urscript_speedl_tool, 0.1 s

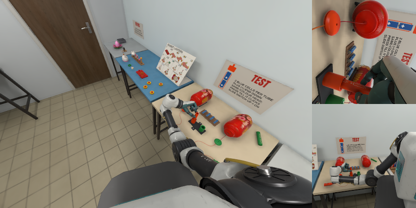R 275 598 419, 64 52 -57, 68 -2 74, 6, tips 16 33 124, 15 64 125, 6 45 64, -10 43 56, -22 41 51. Base. Camera 691, 0 76 66, 100 0 0

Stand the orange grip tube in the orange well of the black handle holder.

speedl(in_tool([0.019, 0.001, 0.010, 0.00, 0.00, 0.00]), a=5)
rq_move(255)
set_thumb([0.000, 0.000, 0.000])
set_index([0.000, 0.000, 0.000])
set_middle([0.000, 0.000, 0.000])
set_ring([0.000, 0.000, 0.000])
set_little([0.000, 0.000, 0.000])
set_base([0.000, 0.000, 0.00])
